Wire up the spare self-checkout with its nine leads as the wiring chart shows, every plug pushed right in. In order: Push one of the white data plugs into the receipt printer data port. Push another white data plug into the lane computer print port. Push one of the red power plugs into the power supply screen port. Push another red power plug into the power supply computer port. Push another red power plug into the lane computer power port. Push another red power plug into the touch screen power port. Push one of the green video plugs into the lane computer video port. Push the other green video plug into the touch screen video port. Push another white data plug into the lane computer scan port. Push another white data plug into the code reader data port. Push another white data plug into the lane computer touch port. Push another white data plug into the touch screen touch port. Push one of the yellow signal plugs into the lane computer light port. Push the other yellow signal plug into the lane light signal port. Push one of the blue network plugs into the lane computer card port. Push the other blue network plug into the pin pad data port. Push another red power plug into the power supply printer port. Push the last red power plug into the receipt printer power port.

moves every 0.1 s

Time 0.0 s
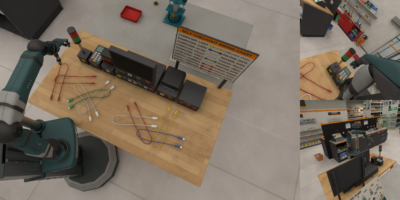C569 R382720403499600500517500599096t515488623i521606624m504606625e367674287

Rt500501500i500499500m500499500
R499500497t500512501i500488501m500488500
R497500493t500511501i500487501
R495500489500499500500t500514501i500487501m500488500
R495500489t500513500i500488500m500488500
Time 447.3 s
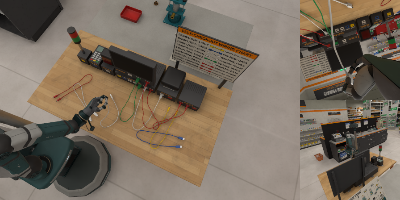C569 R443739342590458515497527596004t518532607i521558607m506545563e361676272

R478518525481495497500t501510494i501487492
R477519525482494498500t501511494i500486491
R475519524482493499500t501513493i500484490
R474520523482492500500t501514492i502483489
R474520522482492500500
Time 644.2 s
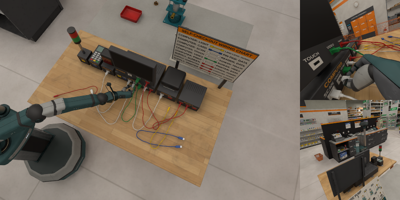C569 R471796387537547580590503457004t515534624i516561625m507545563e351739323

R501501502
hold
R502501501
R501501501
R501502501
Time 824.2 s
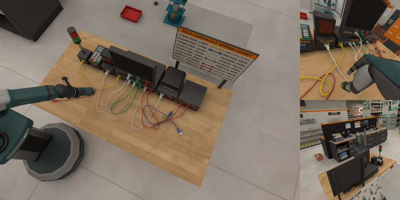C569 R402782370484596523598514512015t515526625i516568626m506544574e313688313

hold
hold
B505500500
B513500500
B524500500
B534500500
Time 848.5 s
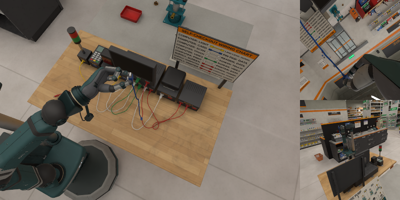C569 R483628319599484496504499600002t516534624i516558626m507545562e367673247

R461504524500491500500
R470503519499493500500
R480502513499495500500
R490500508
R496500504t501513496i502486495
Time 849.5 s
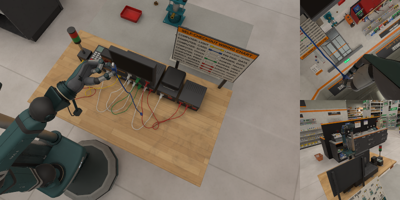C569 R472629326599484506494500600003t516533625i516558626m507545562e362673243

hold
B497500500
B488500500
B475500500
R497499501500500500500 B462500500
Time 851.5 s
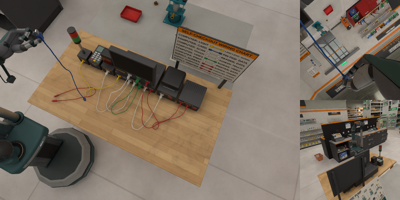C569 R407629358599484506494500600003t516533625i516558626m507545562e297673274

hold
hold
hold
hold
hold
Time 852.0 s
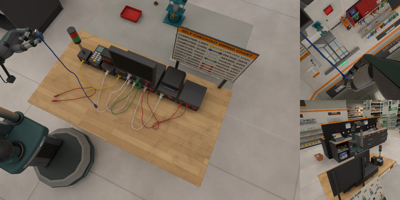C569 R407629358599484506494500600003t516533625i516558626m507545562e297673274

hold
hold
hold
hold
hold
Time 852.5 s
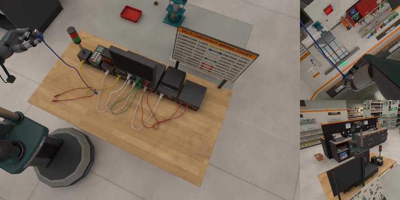C569 R407629358599484506494500600003t516533625i516558626m507545562e297673274

Rt501510497i501491497
hold
hold
hold
hold
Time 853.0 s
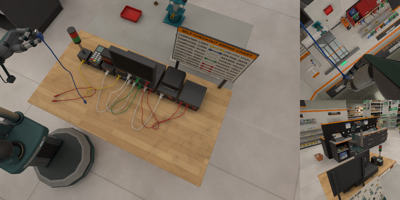C569 R407629358599484506494500600003t516533624i516559626m507545562e297673274

hold
hold
hold
hold
hold
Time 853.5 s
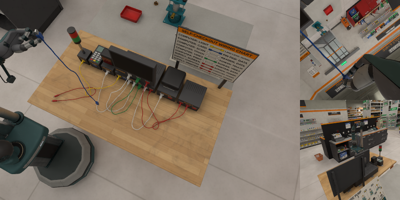C569 R407629358599484506494500600003t516533624i516559626m507545562e297673274

hold
hold
hold
hold
hold
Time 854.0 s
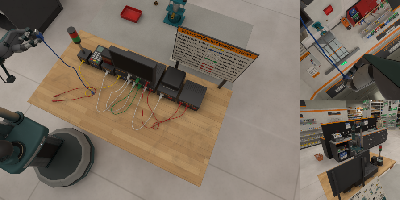C569 R407629358599484506494500600003t516533624i516559626m507545562e297673274

hold
hold
hold
hold
hold
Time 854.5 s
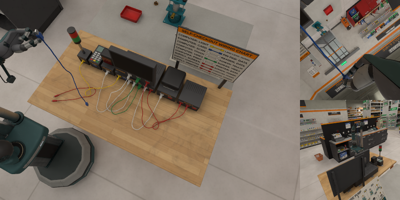C569 R407629358599484506494500600003t516533624i516559626m507545562e297673274

hold
hold
hold
hold
hold
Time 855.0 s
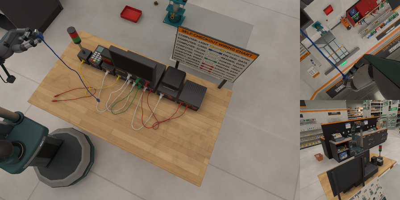C569 R407629358599484506494500600003t516533624i516559626m507545562e297673274

hold
hold
hold
hold
hold
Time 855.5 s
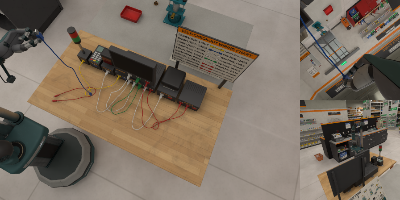C569 R407629358599484506494500600003t516533624i516559626m507545562e297673274

hold
hold
hold
hold
hold
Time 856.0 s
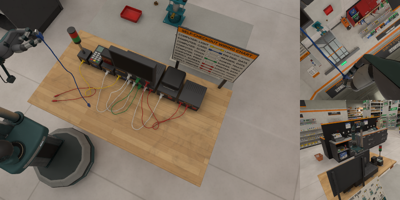C569 R407629358599484506494500600003t516533624i516559626m507545562e297673274

hold
hold
hold
hold
hold
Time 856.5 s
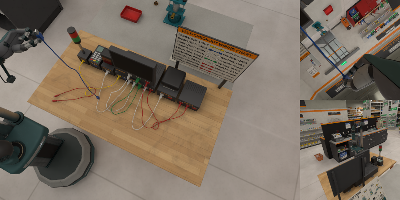C569 R407629358599484506494500600003t516533624i516559626m507545562e297673274

hold
hold
hold
hold
hold
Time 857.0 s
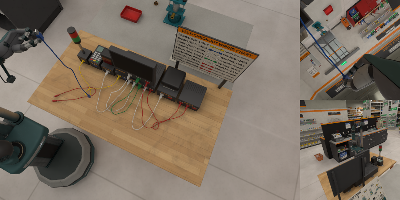C569 R407629358599484506494500600003t516533624i516559626m507545562e297673274

hold
hold
hold
hold
hold
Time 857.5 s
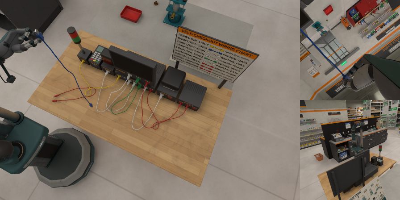C569 R407629358599484506494500600003t516533624i516559626m507545562e297673274

hold
hold
hold
hold
hold
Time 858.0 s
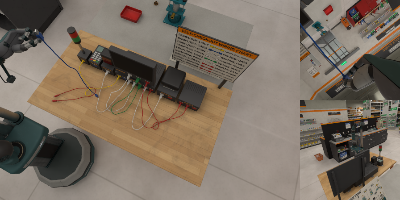C569 R407629358599484506494500600003t516533624i516559626m507545562e297673274

hold
hold
hold
hold
hold
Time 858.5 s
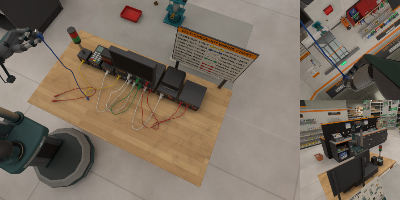C569 R407629358599484506494500600003t516533624i516559626m507545562e297673274

hold
hold
hold
hold
hold
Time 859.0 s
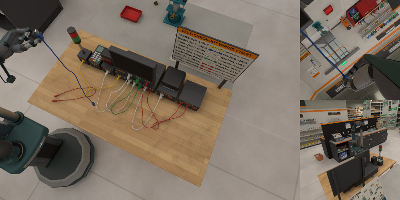C569 R407629358599484506494500600003t516533624i516559626m507545562e297673274

hold
hold
hold
hold
hold
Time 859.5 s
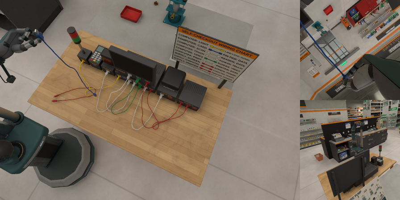C569 R407629358599484506494500600003t516533624i516559626m507545562e297673274

hold
hold
hold
hold
hold
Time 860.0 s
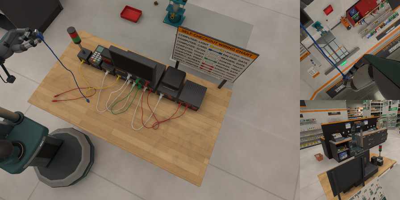C569 R407629358599484506494500600003t516533624i516559626m507545562e297673274

hold
hold
hold
hold
hold
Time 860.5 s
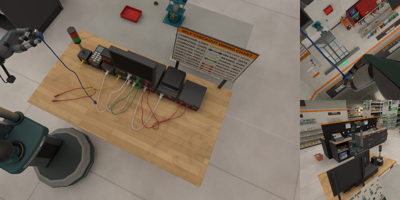C569 R407629358599484506494500600003t516533624i516559626m507545562e297673274

hold
hold
hold
hold
hold
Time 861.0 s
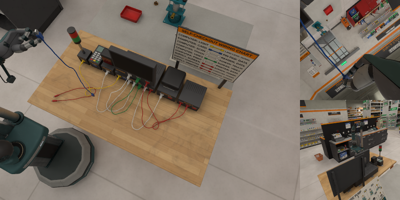C569 R407629358599484506494500600003t516533624i516559626m507545562e297673274

hold
hold
hold
hold
hold
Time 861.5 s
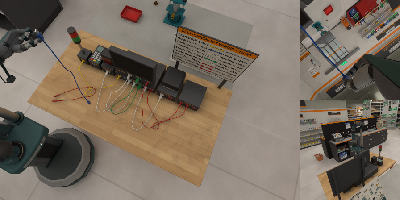C569 R407629358599484506494500600003t516533624i516559626m507545562e297673274

hold
hold
hold
hold
hold
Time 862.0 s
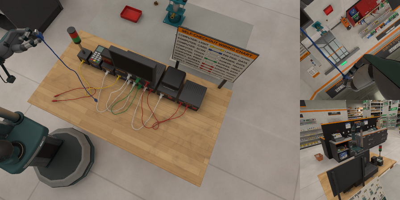C569 R407629358599484506494500600003t516533624i516559626m507545562e297673274

hold
hold
hold
hold
hold
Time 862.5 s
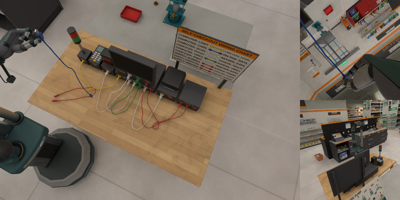C569 R407629358599484506494500600003t516533624i516559626m507545562e297673274

hold
hold
hold
hold
hold
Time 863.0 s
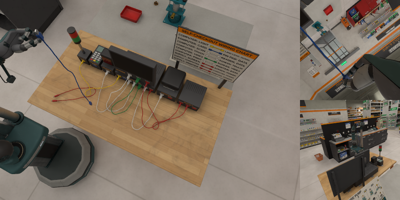C569 R407629358599484506494500600003t516533624i516559626m507545562e297673274

hold
hold
hold
hold
hold
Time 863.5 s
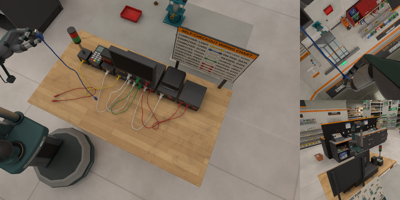C569 R407629358599484506494500600003t516533624i516559626m507545562e297673274

hold
hold
hold
hold
hold
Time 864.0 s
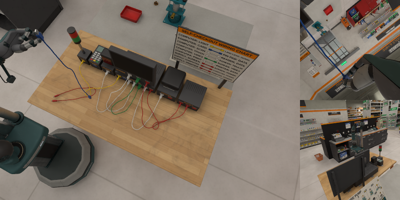C569 R407629358599484506494500600003t516533624i516559626m507545562e297673274

hold
hold
hold
hold
hold
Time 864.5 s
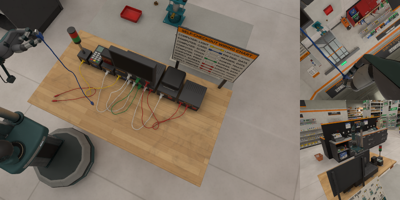C569 R407629358599484506494500600003t516533624i516559626m507545562e297673274

hold
hold
hold
hold
hold
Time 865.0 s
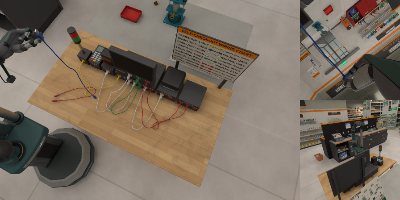C569 R407629358599484506494500600003t516533624i516559626m507545562e297673274

hold
hold
hold
hold
hold
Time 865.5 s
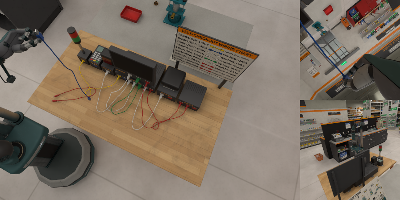C569 R407629358599484506494500600003t516533624i516559626m507545562e297673274

hold
hold
hold
hold
hold
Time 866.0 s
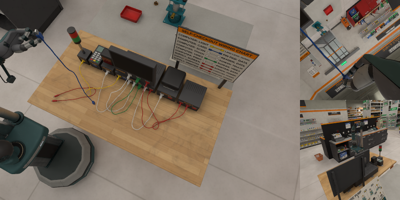C569 R407629358599484506494500600003t516533624i516559626m507545562e297673274

hold
hold
hold
hold
hold
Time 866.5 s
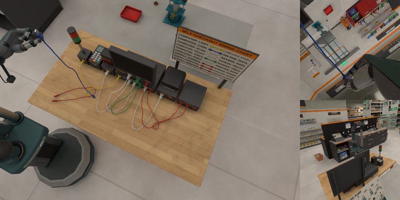C569 R407629358599484506494500600003t516533624i516559626m507545562e297673274

hold
hold
hold
Rt500510497
hold
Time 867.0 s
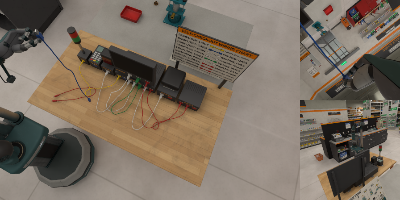C569 R407629358599484506494500600003t516534624i516559626m507545562e297673274

hold
hold
hold
hold
hold
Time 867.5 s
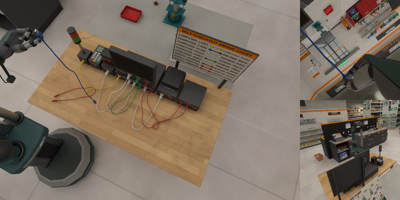C569 R407629358599484506494500600003t515534624i516559626m507545562e297673274

hold
hold
hold
hold
hold
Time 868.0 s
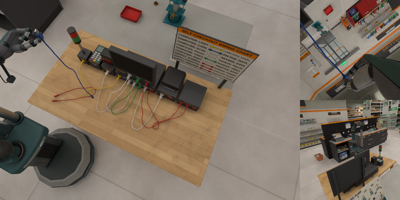C569 R407629358599484506494500600003t515534624i516559626m507545562e297673274

hold
hold
R498502506500499500500
R497504513500497500500
R496505517500497500500
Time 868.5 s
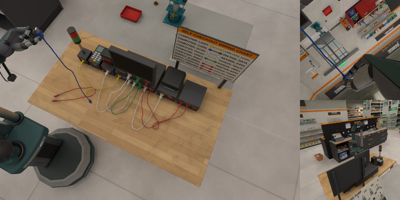C569 R407630361598484508492500600003t515534624i516559626m507545562e298673274

R495505518500496500500
R494506519500496500500
R494506519500496500500
R494506519500496500500
R494505519500496500500
